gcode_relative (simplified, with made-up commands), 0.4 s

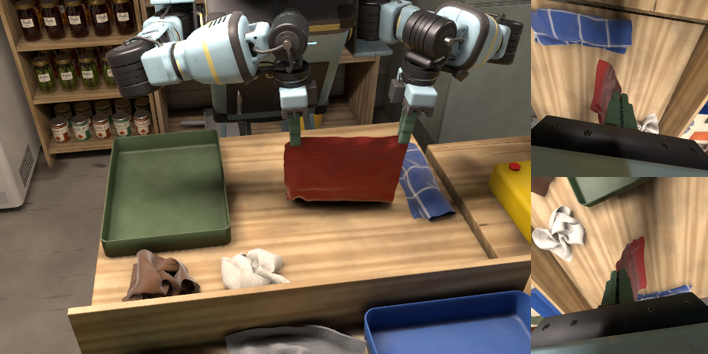R 502 -25 208, 8 6 -99, -99 11 -7, 2. L 528 187 208, 5 -10 -99, 99 -11 6, 2. Base. Camera 1396 -199 832, -78 10 -62, 14 99 -1

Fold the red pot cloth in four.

T1 G91 G1 X-10.9 Y17.0 Z57.1 A2.4 B-4.4 C6.0 S3.1
T2 G91 G1 X-30.2 Y18.8 Z56.9 A-2.8 B-3.3 C5.3 S0.6
